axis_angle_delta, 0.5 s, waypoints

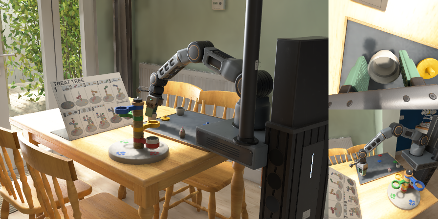R 687 73 71, 20 14 -97, 60 -80 1, 53. Base. Camera -903 1136 592, 78 -57 -25, -59 -81 0

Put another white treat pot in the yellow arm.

position: -8.2 5.3 6.9; rotation: 0.04 0.00 1.00 7.3; gripper: 4.2
base: 0.0 0.0 0.0
